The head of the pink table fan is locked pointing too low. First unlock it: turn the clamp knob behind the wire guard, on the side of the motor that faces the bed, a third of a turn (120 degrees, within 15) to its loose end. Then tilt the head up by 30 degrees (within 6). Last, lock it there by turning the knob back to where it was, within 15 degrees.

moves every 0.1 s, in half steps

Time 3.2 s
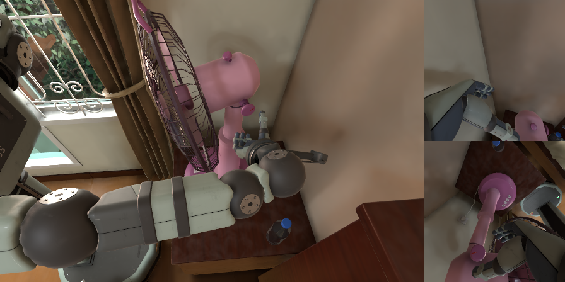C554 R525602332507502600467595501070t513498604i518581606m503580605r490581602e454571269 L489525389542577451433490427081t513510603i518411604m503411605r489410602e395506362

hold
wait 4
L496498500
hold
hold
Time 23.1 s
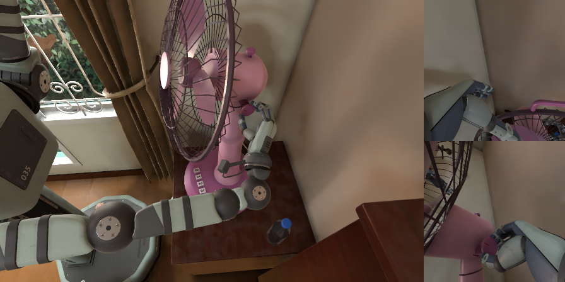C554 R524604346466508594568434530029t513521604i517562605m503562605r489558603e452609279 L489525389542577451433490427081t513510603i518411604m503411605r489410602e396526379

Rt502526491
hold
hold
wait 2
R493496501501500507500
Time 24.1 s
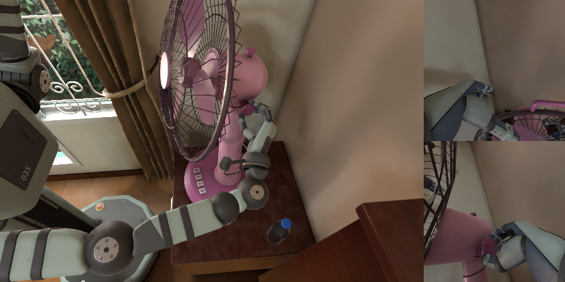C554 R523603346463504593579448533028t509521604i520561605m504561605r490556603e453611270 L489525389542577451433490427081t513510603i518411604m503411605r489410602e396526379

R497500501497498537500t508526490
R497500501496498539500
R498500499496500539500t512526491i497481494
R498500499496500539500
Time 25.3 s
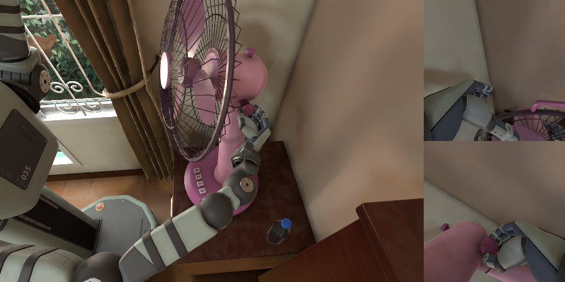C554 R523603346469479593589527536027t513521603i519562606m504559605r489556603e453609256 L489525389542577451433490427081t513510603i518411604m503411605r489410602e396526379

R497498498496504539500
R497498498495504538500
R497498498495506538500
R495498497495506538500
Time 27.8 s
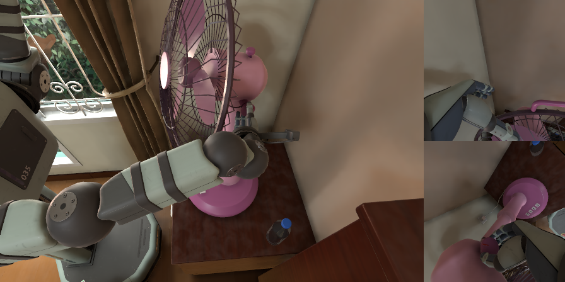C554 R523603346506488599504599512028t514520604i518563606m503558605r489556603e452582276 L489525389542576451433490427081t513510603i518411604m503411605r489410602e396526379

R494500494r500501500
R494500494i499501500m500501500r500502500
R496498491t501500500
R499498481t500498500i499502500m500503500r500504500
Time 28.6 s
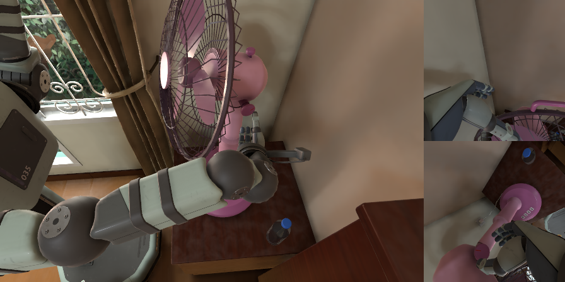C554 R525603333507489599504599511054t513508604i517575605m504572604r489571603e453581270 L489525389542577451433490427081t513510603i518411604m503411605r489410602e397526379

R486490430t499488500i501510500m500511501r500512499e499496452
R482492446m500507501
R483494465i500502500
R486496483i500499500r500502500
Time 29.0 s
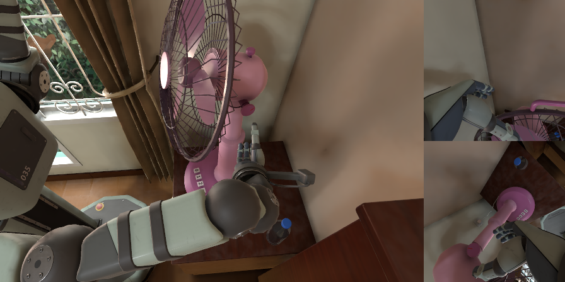C554 R523601323507489599504599511071t512498604i518582605m504581605r489581602e453580260 L489525389542577451433490427081t513510603i518411604m503411605r489410602e396526379

R491498495i500498500
hold
hold
hold
hold
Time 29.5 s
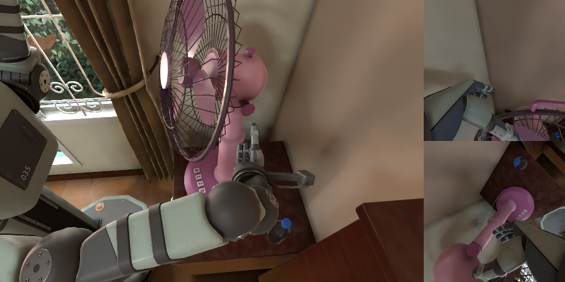C554 R523601323507489599504599511071t512498604i518581605m504581605r489581602e453581259 L489525389542577451433490427081t513510603i518411604m503411605r489410602e396526379

R493500501
hold
hold
R496502500
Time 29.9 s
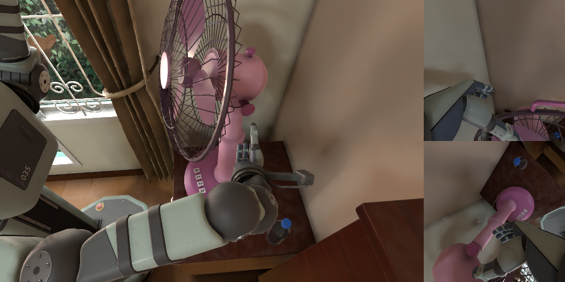C554 R522601323507489599504599511071t512498604i518581605m504581605r489581602e453581259 L489525389542577451433490427081t513510603i518411604m503411605r489410602e396526379

hold
hold
hold
hold
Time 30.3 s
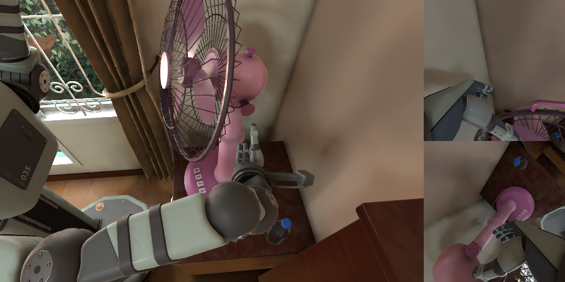C554 R523601323507489599504599511071t512498604i518581605m504581605r489581602e453581259 L489525389542577451433490427081t513510603i518411604m503411605r489410602e396526379

R494498499
hold
hold
hold
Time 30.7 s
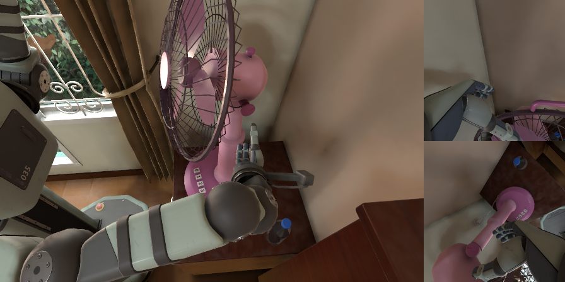C554 R522601323506489599504599511071t512498604i518581605m504581605r489581602e453581259 L489525389542577451433490427081t513510603i518411604m503411605r489410602e396526379

done
